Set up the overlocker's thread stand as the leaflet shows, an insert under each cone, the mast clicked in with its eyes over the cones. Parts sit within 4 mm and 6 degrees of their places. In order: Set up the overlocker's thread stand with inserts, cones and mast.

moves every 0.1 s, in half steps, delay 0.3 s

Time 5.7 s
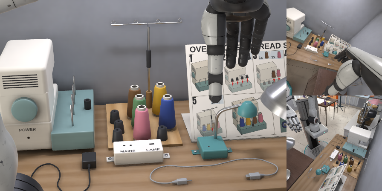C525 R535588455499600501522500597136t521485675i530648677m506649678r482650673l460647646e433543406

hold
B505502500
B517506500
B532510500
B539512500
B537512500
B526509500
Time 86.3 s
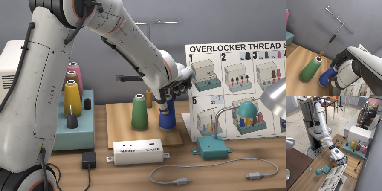C525 R516665583509594533523466591036t521536676i534593678m509594678r486557592l470556583e464553462

R499446498500490500500i499492498r500500496l501501497
R501430498500486500500r499501496l500501497
R501428498500482500500
R499424498500480500500r499501496l500501497
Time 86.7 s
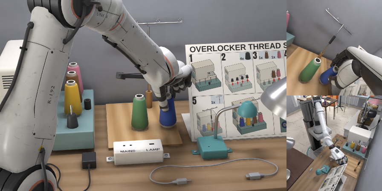C525 R516661583508594533521466592033t521539676i534592678m508593677r486557587l470557579e463552461

R492412494499476502500
R480404489499472502500r500501497l500501497
R454418480498472501500
R429438473500472500500t500513497r500502498l500501498
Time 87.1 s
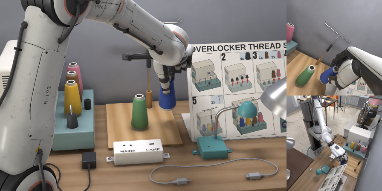C525 R515646584504594534508465593032t521539676i534592678m509593677r486558583l470558575e462550456

R411458468501470502500
R403476468499470502500
R401490469499470502500r499502499
R400496467499470502500
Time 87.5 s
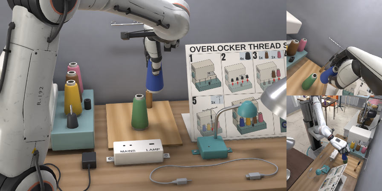C525 R504630579497594534488466593032t521539676i534592678m509593677r486559580l469559573e458547449

R398500466499468502500
R398500466499468502500
R400500467499470504500
R401500469499470504500
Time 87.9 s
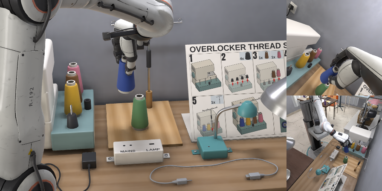C525 R483628572490594533468466589032t520539676i534592678m509593677r485561579l469560572e452544443

R404502470499470502500
R417500473499474502500
R436498479499480502500
R454500485499486502500
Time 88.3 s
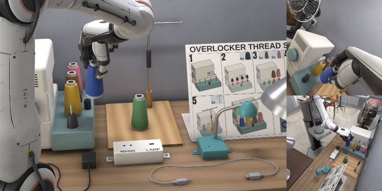C525 R461628565483594530450466580032t520539676i534592678m509593677r485561579l469560572e447543438

R470500490499490504500
R483498492
R490498495501496502500
R493498496
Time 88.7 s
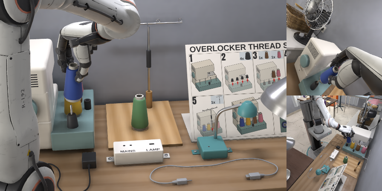C525 R448629561480594527440467573032t520539676i534592678m509593677r485561579l469560572e445543435

hold
R498498499
hold
hold
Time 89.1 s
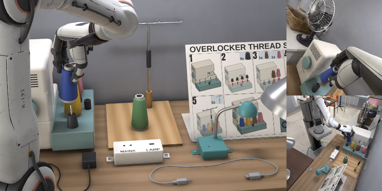C525 R446629560478594526439466571032t520539676i534592678m509593677r485561579l469560572e445543435

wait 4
R502500499
Rt502513497i498492498
R501498498
hold
R501498498498500499500
R503500495494500495500
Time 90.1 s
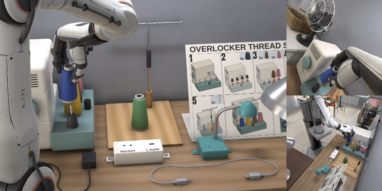C525 R446629561478594526439466571032t520539676i534592678m509593677r485561579l469560572e445543436

R504502493491500492500
R504508493489500493500
R504518493490500495500
R503538495494500495500
